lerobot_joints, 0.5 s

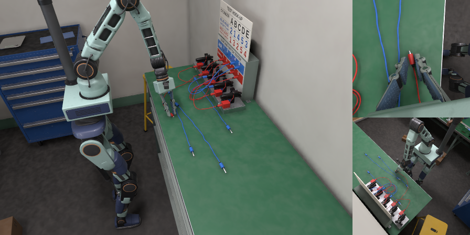R joints 6 35 12 133 -75 27 150, 395 -62 884, 10 -33 -94, -96 -28 0, 20. Torso joints 428. Base. Camera 203 -1167 1772, 15 75 -64, 97 -24 -6
{"j1.pos": 6.2, "j2.pos": 34.9, "j3.pos": 12.3, "j4.pos": 133.5, "j5.pos": -75.5, "j6.pos": 27.5, "j7.pos": 149.9, "grip.pos": 14, "t1.pos": 428.4, "forward.pos": 0.0, "left.pos": 0.0, "turn_left.pos": 0.0}

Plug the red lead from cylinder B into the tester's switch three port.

{"j1.pos": 6.2, "j2.pos": 34.9, "j3.pos": 12.3, "j4.pos": 133.5, "j5.pos": -75.4, "j6.pos": 27.5, "j7.pos": 149.9, "grip.pos": 1, "t1.pos": 428.3, "forward.pos": -0.1, "left.pos": 0.0, "turn_left.pos": 0.0}
